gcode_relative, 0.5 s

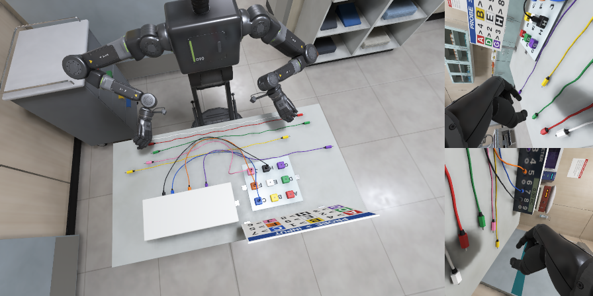R 315 -426 114, 27 -79 -54, 95 32 0, 13, tips 16 27 125, 15 67 125, 6 44 74, -10 40 66, -21 40 59. L 328 340 118, 1 60 -80, -100 -3 -3, 13, tips 15 -27 124, 15 -66 125, 6 -44 74, -10 -41 66, -21 -39 60. Base. Camera 770 -48 1003, -36 3 -93, 19 98 -5

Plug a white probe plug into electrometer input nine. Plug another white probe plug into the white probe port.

T1 G91 G1 X-59.8 Y-30.9 Z-17.3 A0.4 B0.1 C-16.9 S12.5
T2 G91 G1 X-62.8 Y26.7 Z-21.3 A16.6 B1.1 C-1.2 S12.6
